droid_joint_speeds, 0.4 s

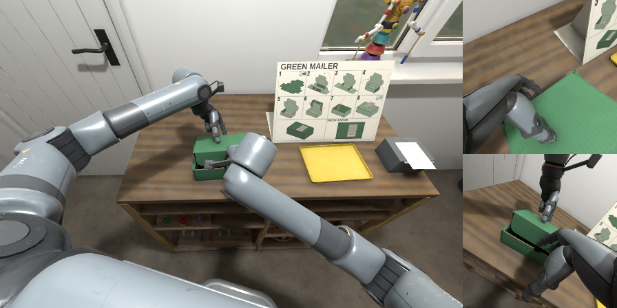R joints 31 16 -59 115 13 -90 60, 438 104 891, -14 9 -99, 95 31 -10, 66, tips 17 -9 123, 29 103 125, 6 44 75, -13 40 66. L joints 43 53 -45 91 77 -76 57, 589 188 873, -49 -44 -76, -81 -10 58, 56, tips 17 3 124, 28 -96 125, 6 -43 71, -13 -41 62. Torso joints 656. Base. Head 15 52. Camera 123 20 1404, 59 16 -79, 26 -97 0

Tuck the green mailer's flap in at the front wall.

[-0.16, 0.13, -0.17, 0.07, -0.30, 0.25, 0.07, 0.29, 0.000, 0.000, 0.000, 0.000, -0.003, -0.001, 0.000, 0.000, 0.000, 0.000, 0.000, 0.000, -0.22, 0.14, 0.02, 0.34, -0.33, 0.31, 0.20, 0.37, -0.002, 0.007, 0.000, 0.000, -0.004, -0.003, 0.000, -0.001, 0.005, 0.000, 0.000, 0.005, 0.000, 0.000, 0.000, 0.000, 0.00, 0.00]
